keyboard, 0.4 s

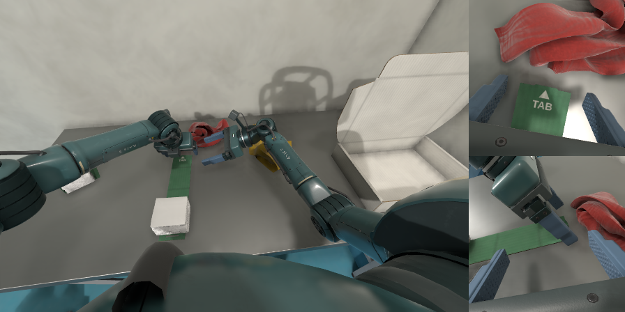R -92 451 461, -92 38 -4, -4 1 100, 97. L -190 487 485, -4 90 43, 100 0 9, 92. Base. Camera 1314, 0 72 69, 100 0 0

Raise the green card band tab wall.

R> x53 L> f16 w1 x10
